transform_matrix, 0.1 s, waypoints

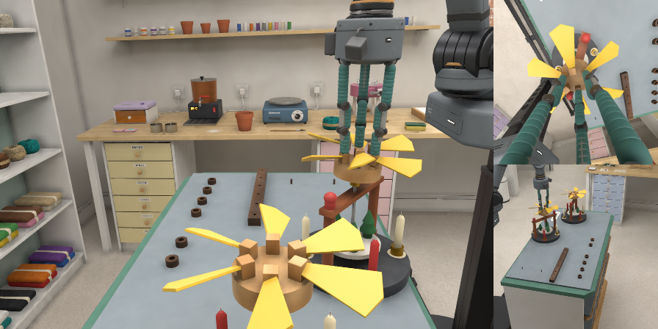R 400 336 1074, 2 0 -100, 93 36 2, 40. Base. Camera 526 959 1256, 11 -94 -33, -99 -10 -4
matrix: -0.355 0.935 0.016 0.400 0.935 0.355 0.003 0.336 -0.003 0.016 -1.000 1.074; gripper: 0.040
base: 0.000 0.000 0.000

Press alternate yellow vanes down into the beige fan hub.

matrix: -0.352 0.936 0.000 0.400 0.936 0.352 0.006 0.336 0.005 0.002 -1.000 1.057
base: 0.000 0.000 -0.001
